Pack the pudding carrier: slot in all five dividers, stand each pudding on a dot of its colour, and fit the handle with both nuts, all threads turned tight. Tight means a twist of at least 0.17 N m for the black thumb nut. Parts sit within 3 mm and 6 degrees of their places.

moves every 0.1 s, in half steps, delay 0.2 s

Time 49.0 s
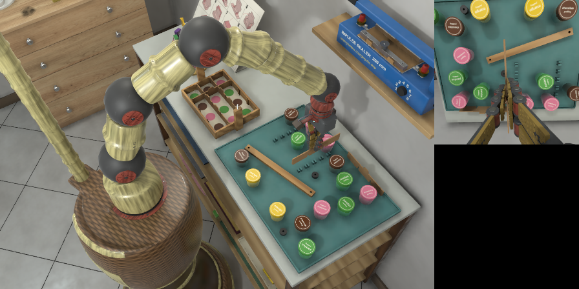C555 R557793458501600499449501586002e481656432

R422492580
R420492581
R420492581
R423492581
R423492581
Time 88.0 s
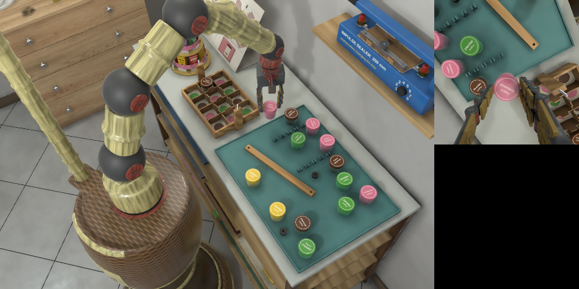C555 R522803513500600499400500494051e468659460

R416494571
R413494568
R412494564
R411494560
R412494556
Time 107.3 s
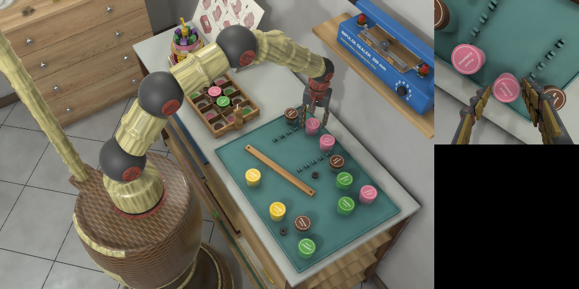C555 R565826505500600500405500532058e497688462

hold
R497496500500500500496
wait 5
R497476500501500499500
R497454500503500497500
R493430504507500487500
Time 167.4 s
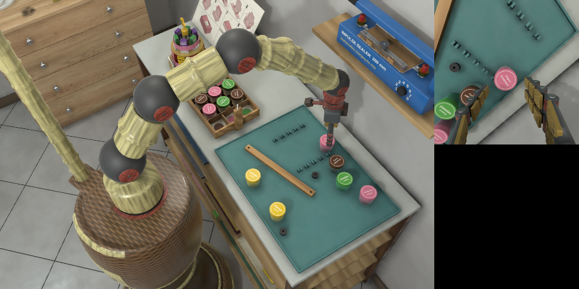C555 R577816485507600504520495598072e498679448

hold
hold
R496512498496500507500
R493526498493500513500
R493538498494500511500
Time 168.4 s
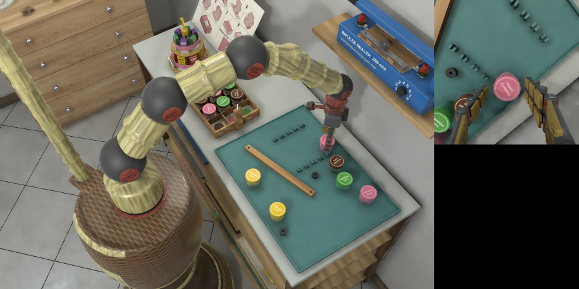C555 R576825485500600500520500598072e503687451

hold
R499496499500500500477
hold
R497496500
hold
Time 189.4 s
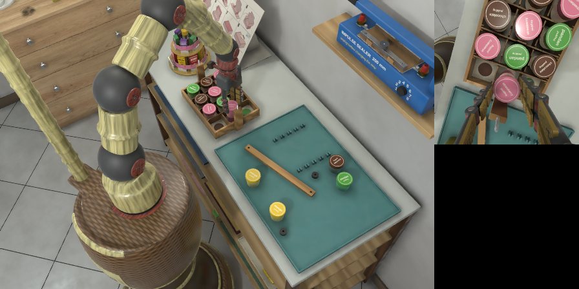C555 R488817523500600499557501582051e455663471

R500518497501500499510
R500508497501500499508
hold
hold
hold
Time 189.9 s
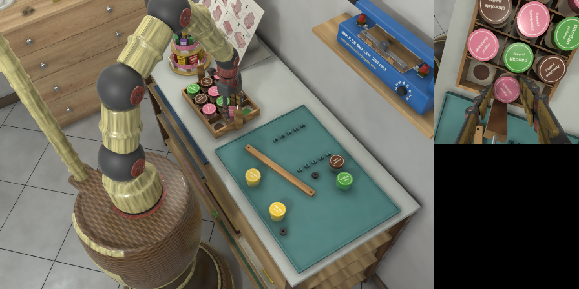C555 R488825523500600500557500582051e457667474

hold
hold
hold
R500476497
R502452496500496500512
R504426493500486500500
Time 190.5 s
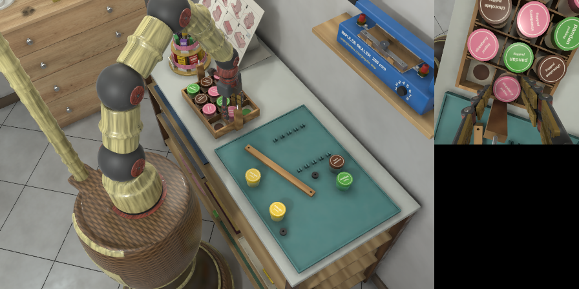C555 R488825523500600500557500582060e457667474

R507414485500474500500
R519406471500466500500
R531410454499464501500
R548426438499464501500
R560448424499462501500
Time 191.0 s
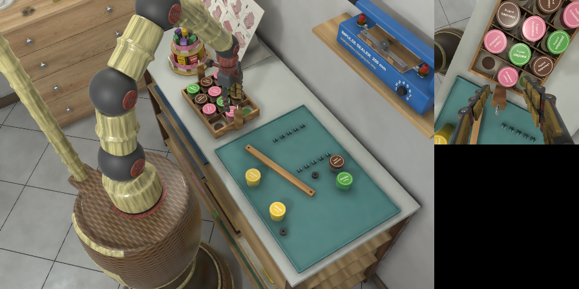C555 R491805519501600500540500592071e452653461

R570470417499462501500
R576488417499462499500
R580504419499462499500
R581512420499462499500
R585516424499462499500
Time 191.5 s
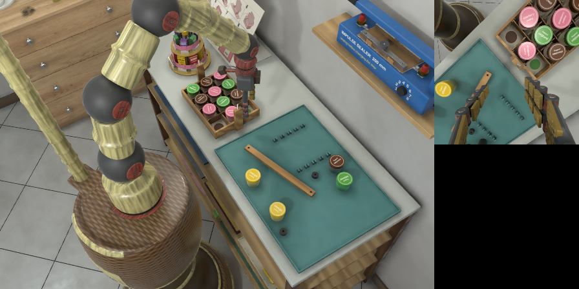C555 R506795502500600501510499599072e455649450

R587516429499462499500
R589518432499462499500
R594518436497462497500
R594518439497462497500
R593518444499462499500
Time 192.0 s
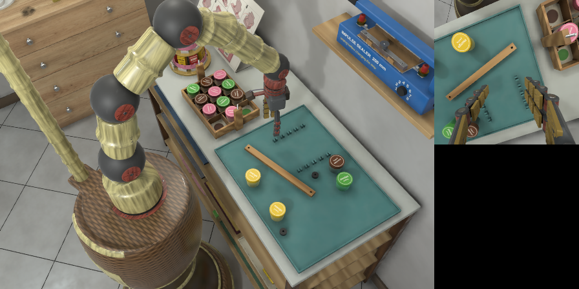C555 R528799484499600501476499597072e468653444

R596518450499462499500
R600518455499462496500
R600516457499462496500
R597516463500464497500
R590516470500466497500
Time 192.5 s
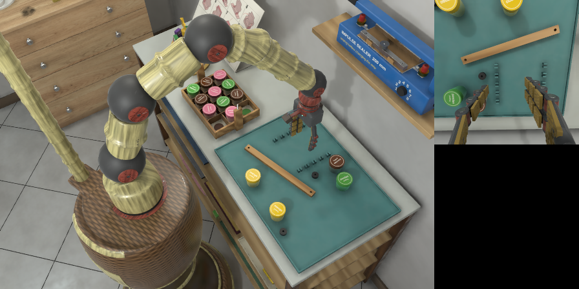C555 R554805471499600500444499583072e485662440

R581520475500470494500
R566524482500474494500
R548526487500480494500
R528526492499484499500
R513522496499488501500
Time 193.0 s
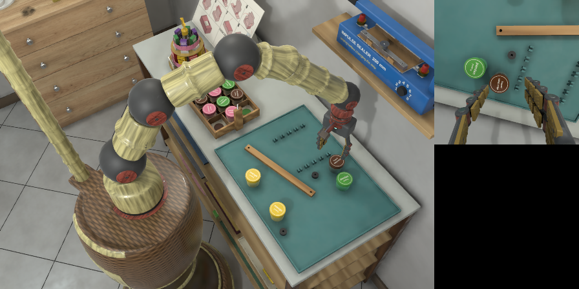C555 R577811463500600501422500563072e499674437

R501514499
hold
R497496500
hold
hold
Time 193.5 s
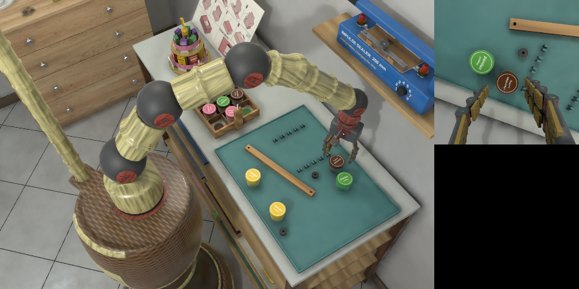C555 R582816462500600500417500556072e503680438

hold
R496496501
hold
hold
R496496501
hold
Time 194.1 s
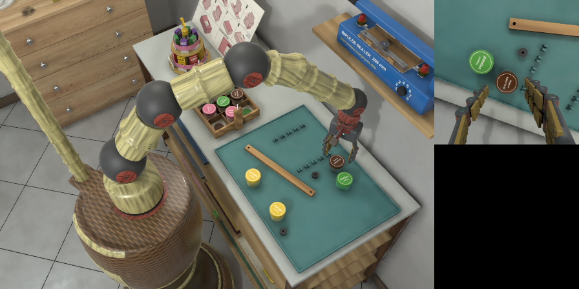C555 R581816463500600500417500556072e503680438

R497496500
R499504499
R499518499
R497530500
R497536500
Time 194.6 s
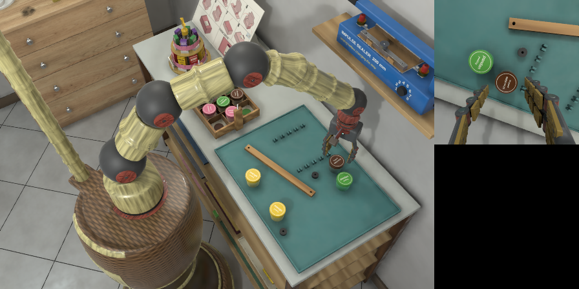C555 R581816463500600500417500556072e503680438

R497530500
R497522500
R499510499
hold
hold
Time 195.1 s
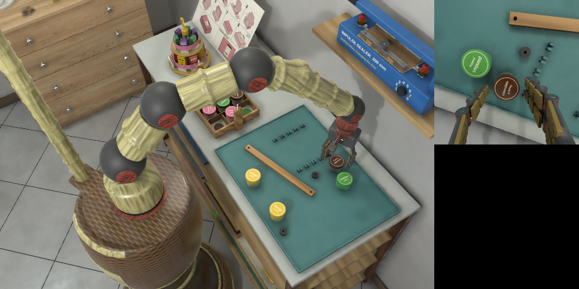C555 R582825463500600500417500556072e506685439

R496496498500500500477
hold
R497496500
hold
hold
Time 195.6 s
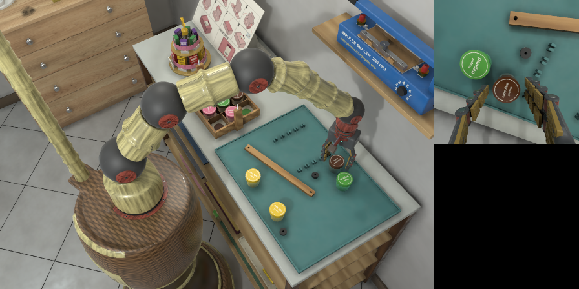C555 R581826463500600500417500556071e506686439

hold
hold
hold
hold
R497496500499500499496
hold
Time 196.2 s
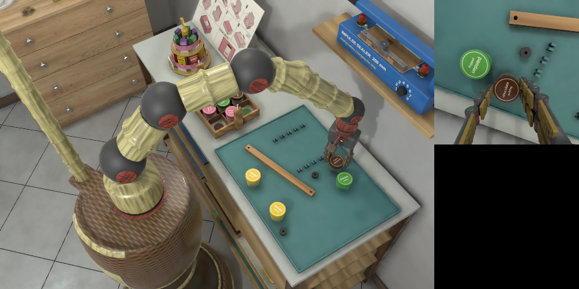C555 R581826463500600500417500556052e506686439

hold
hold
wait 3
R496476498
R492456497500496500500
R469442496500484500500
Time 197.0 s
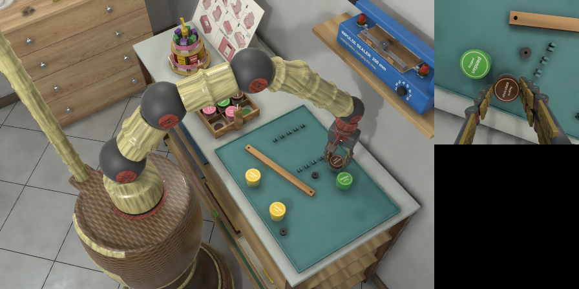C555 R581826463500600500417500556051e506686439

R439446491500472500500
R418456489500464500500
R408466491500462500500
R407476495500462503500
R407478498500462503500
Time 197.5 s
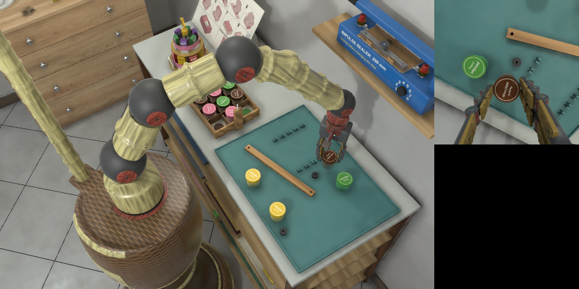C555 R569814461501600500407501537051e494670436

R405480502499462501500
R404480506499462501500
R403482512499462501500
R406482515500460503500
R406482520500460503500
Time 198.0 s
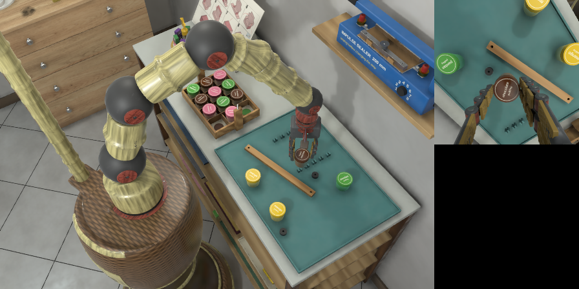C555 R547810460501600500400501507051e482660436

R409480526501462501500
R410482533500462500500
R411482537500462500500
R415482542500462503500
R418480547500462503500
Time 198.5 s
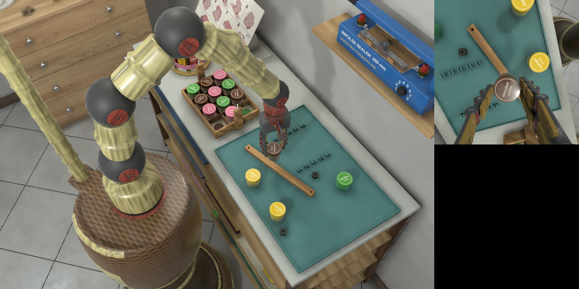C555 R523806466501600500404501472051e467652437

R421482553501462501500
R424482556501462501500
R428482560501462501500
R432482565501462501500
R436484569501462501500
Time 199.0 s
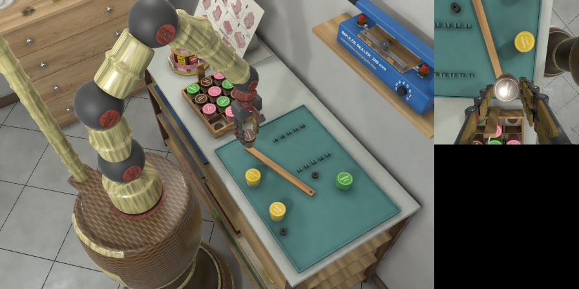C555 R500801480501600500422500438051e451646441

R439488572501460501500
R443492576501462501500
R446496576501462501500
R453506575501462501500
R457516571501464501500
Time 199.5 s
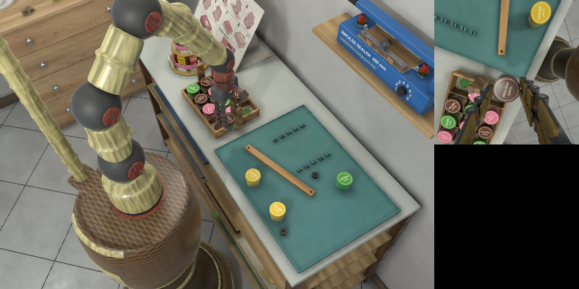C555 R483799499501600500448500415051e444646449

R469526557501470501500
R479532542501476501500
R489534524503480503500
R497528511503486500500
R500514500503492500500
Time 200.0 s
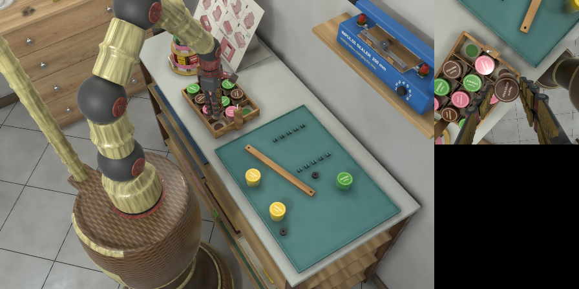C555 R474805513500600499472499404051e444651458

hold
hold
hold
hold
hold
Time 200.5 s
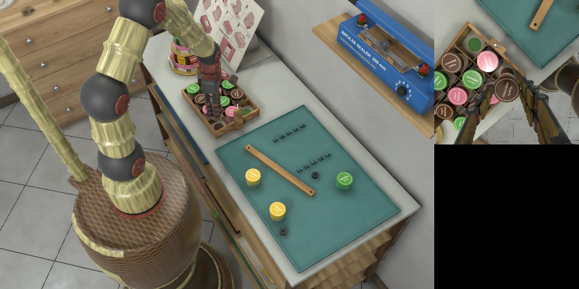C555 R474809514500600501479501402051e445653461

R503498497
hold
R503496494
R502496496
hold
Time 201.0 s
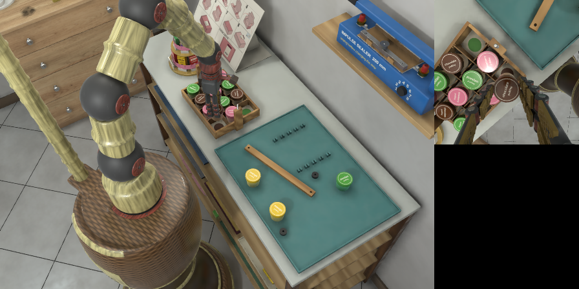C555 R474809514500600500479500402051e445653461

hold
R500512497
R500528497
R500542497
R503546500
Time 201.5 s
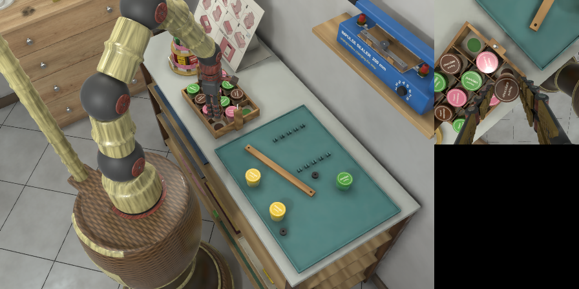C555 R474811514500600500479500402051e446654462

R500544497
R500538497
R500526497
R500518497500500500510
R500508497500500500508
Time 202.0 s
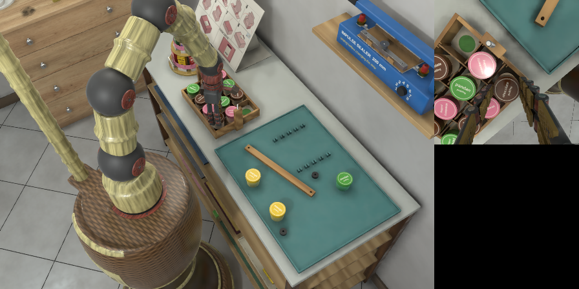C555 R474823514500600500479500402051e449661469

hold
hold
hold
hold
hold
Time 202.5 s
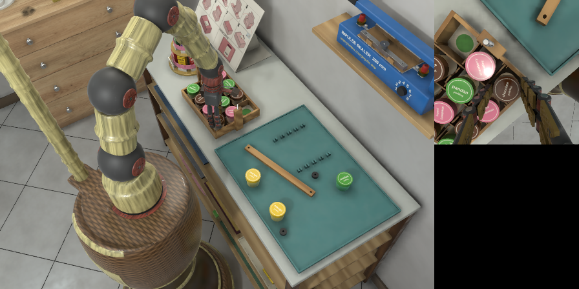C555 R474825514500600500479500402059e450663470

hold
R500474497500502500500
R502450496500506500512
R504426496501516499500
R507414490500526500500
R519402485500534500500
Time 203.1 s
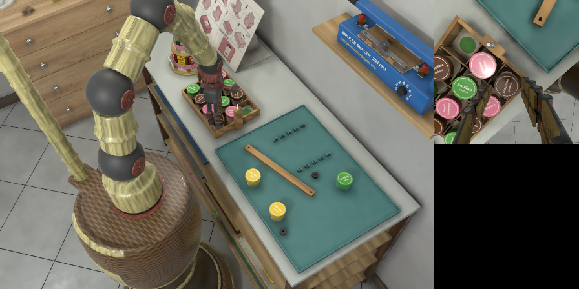C555 R475817514500600500474500404060e448657465

R532398478499538501500
R550408466499540501500
R566424456500540500500
R579446447500538500500
R588464441499538501500
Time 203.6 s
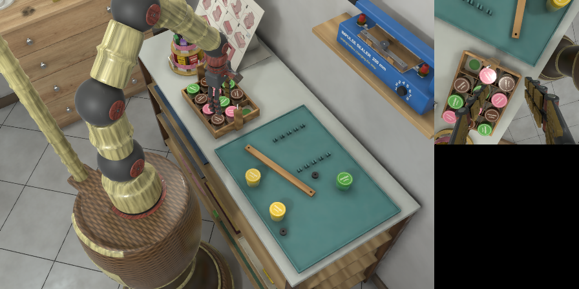C555 R483795509500600501446501416072e444647453

R594486436499540501500
R596500436499540499500
R594512436499540499500
R592516437499540499500
R592520437499538499500
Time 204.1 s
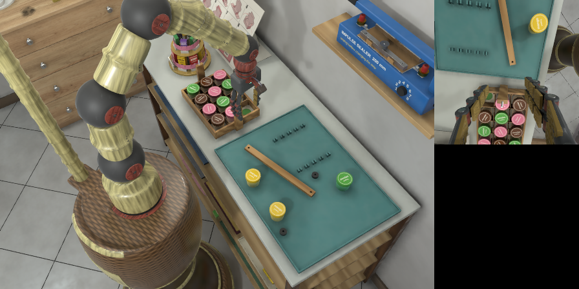C555 R506790495499600501421500439072e451645444

R592522437499538499500
R594522436499540499500
R592522437499540499500
R592522437499540499500
R589522437500540497500
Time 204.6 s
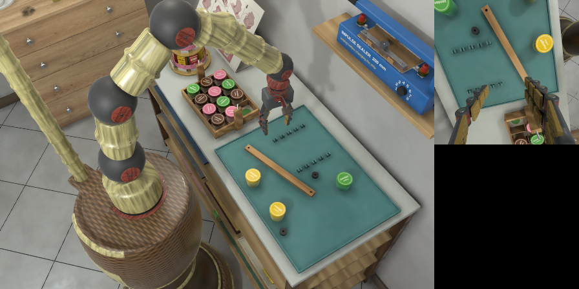C555 R533796478499600501403499474072e469652440

R589522437499538496500
R591522439497538497500
R591522439499540499500
R591522439499540499500
R588522439499540499500
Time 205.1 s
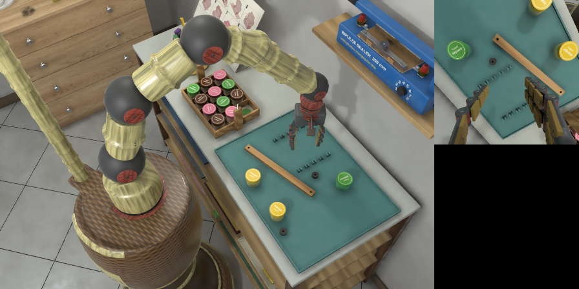C555 R557802462499600500400499509072e485661436

R588520441500538497500
R579522444500536497500
R572522451500532497500
R556528460499526499500
R542530471499522499500
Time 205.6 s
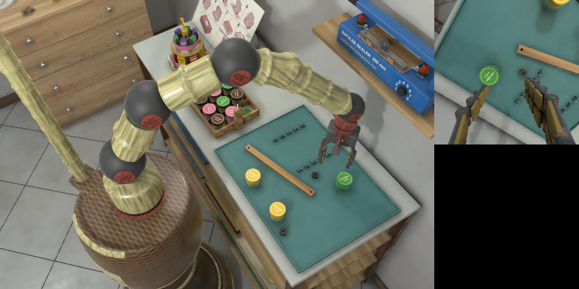C555 R577808449499600501408499539072e497670431

R525530482499518499500
R510524490500512497500
R500514497
R496502498500502497500
R497496500
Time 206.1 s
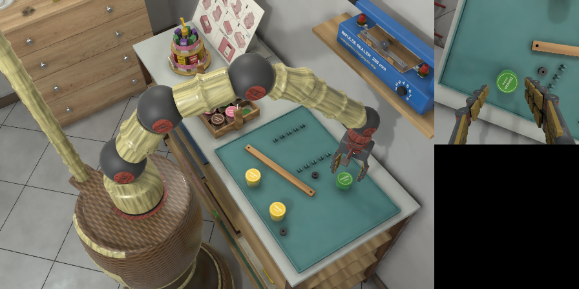C555 R586816444500600500416499554072e505680428

hold
hold
hold
R494496500
R493494501
hold
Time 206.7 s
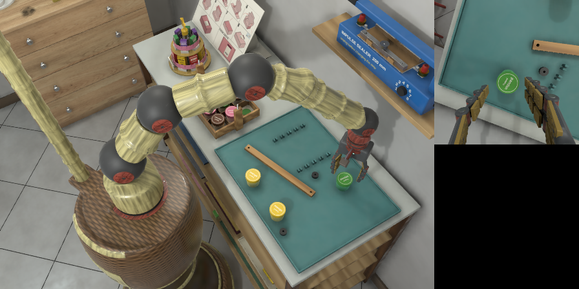C555 R586816444500600500416500554072e505680428

hold
hold
R497512500
R499528501
R496538501
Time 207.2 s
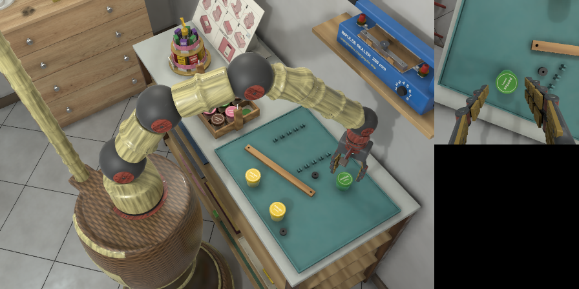C555 R586816444500600500416500554072e505680428

R499534501
R496528498
R497516500
R497506500
hold
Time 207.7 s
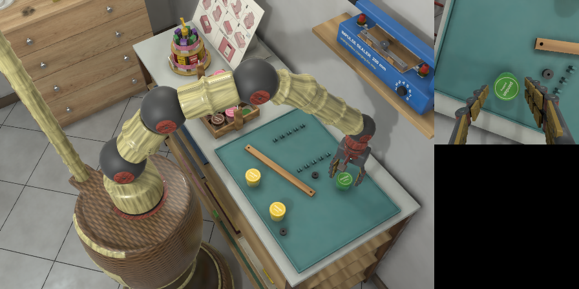C555 R586825444500600500416500554072e508685429

hold
R496496498500500500477
hold
hold
hold
hold
